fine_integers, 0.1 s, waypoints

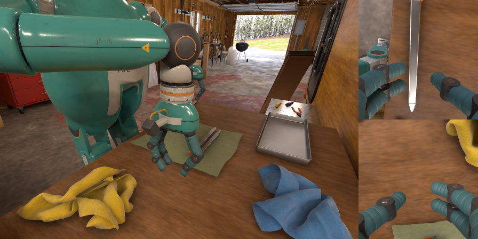R 478 -232 883, 0 0 -100, -100 -1 0, 30, tips 0 -24 145, 12 23 147, -12 23 146. L 248 274 861, 0 0 -100, 99 16 0, 29, tips 0 24 145, 12 -23 147, -12 -23 146. Base. Camera 655 -511 1138, -47 78 -41, 85 53 3
47843,-23169,88323,22336,-22015,-23,2960,0,-2373,14543,1152,2299,14698,-1151,2294,14632,24830,27357,86086,20283,23931,-5,2928,0,2372,14541,1152,-2279,14664,-1151,-2253,14640,0,0,0

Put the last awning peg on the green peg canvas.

47849,-23170,88250,22334,-22012,-32,2916,0,-2317,14522,1152,2186,14596,-1152,2227,14642,24772,27417,83504,20456,23725,-13,2921,0,2288,14537,1152,-2197,14656,-1151,-2264,14635,19,0,0
